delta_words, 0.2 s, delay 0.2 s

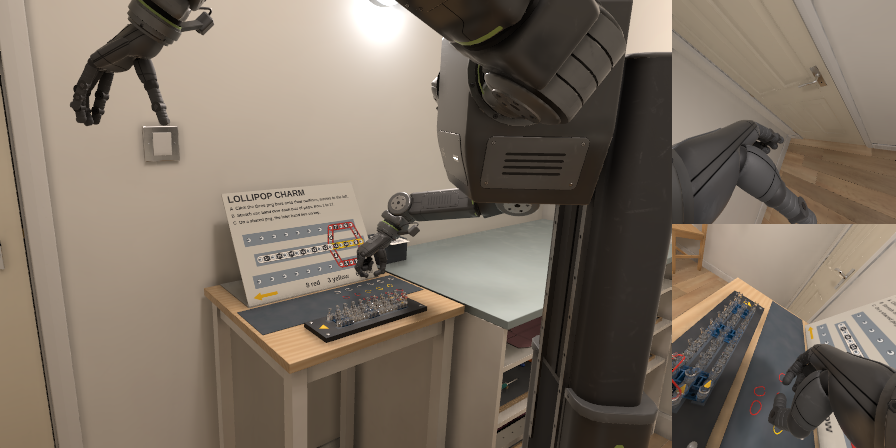R 96 409 1131, 2 100 -6, -96 0 -29, 6, tips 14 26 90, 15 53 92, 5 36 62, -8 34 56, -18 33 50. L -282 6 637, 0 100 0, 100 0 -8, 81, tips 13 10 103, 18 -89 104, 3 -89 105, -11 -90 102, -24 -88 86. Base. Camera 466, 0 23 97, 100 -1 0

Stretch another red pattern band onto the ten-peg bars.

R left 22 down 27 away 25 ccw 1 open 1t500500500i500500501m500500500r500500500l500500500 L right 0 tipaway 0 B500500500
